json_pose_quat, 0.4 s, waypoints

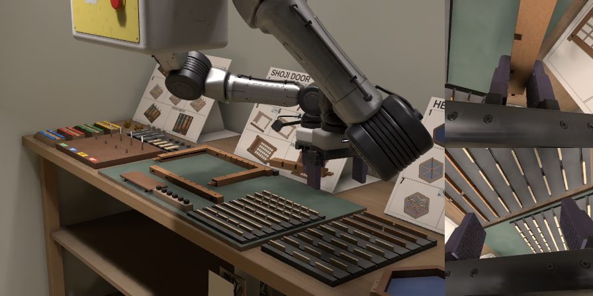R 303 -220 153, 0 0 -100, -96 26 0, 94. L 482 28 85, 0 0 -100, 97 26 0, 23. Base. Camera -652 -1125 581, 57 78 -27, 80 -59 -1
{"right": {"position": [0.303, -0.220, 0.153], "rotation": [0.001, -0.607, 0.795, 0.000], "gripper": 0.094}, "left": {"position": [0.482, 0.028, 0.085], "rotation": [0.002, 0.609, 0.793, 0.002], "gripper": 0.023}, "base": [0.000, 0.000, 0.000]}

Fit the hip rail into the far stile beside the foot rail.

{"right": {"position": [0.304, -0.220, 0.153]}, "left": {"position": [0.458, 0.174, 0.091], "rotation": [-0.001, 0.407, 0.913, 0.002], "gripper": 0.000}}
